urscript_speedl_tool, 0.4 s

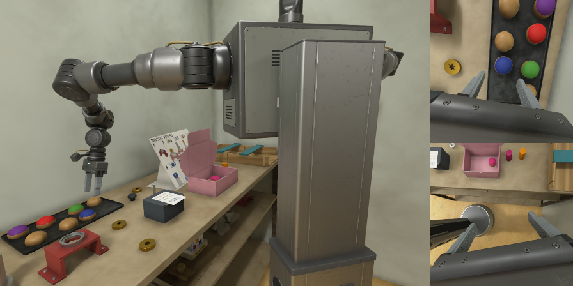R 390 71 1089, -41 91 10, 24 0 97, 110. L -497 330 828, -14 97 -21, -80 1 61, 68. Base. Camera 440, -1 18 98, 100 3 0

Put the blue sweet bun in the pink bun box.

speedl(in_tool([0.000, 0.000, 0.000, 0.00, 0.00, 0.00]), a=5) # right
rq_move(0) # right
speedl(in_tool([0.003, 0.011, 0.036, 0.01, 0.01, -0.03]), a=5) # left
rq_move(97) # left
set_base([0.000, 0.000, 0.000])
